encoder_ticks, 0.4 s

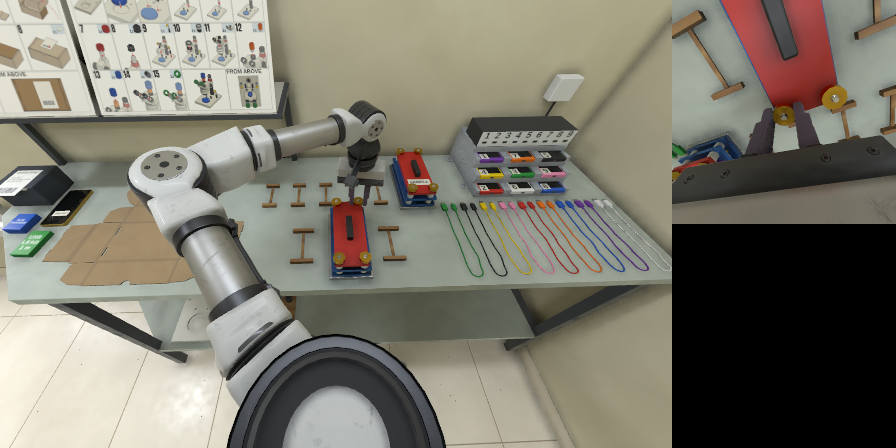R joints -45 101 92 103 80 86 -51, 737 -60 86, 0 0 -100, 12 99 0, 25. Torso joints 580. Base. Head 0 50. Camera 247 0 568, 64 0 -77, 0 -100 0
1535,3196,3090,3223,2956,3025,1471,25,580,0,0,2048,2050,2617

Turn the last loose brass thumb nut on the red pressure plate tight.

1534,3164,3064,3222,2980,3057,2026,15,580,0,0,2048,2052,2617
